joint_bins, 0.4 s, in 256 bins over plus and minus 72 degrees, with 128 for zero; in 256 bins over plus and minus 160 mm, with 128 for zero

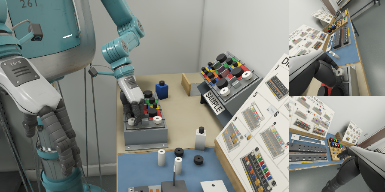R joints 31 26 -17 109 23 -93 23, 508 -253 272, 0 0 -100, 100 0 0, 96, tips 15 -12 123, 21 106 124, 4 106 125. L joints 15 29 -57 113 -1 -70 51, 357 91 84, 0 0 -100, -98 22 0, 10, tips 15 -29 124, 15 -65 125, 6 -44 72. Torso joints 503. Base. Camera 814 -390 512, -57 68 -46, 77 64 -1

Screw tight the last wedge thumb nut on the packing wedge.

128 128 128 128 128 128 128 255 128 128 128 128 128 128 128 128 128 130 131 127 128 134 133 122 0 128 128 128 128 128 128 128 128 124 128 128 128 128
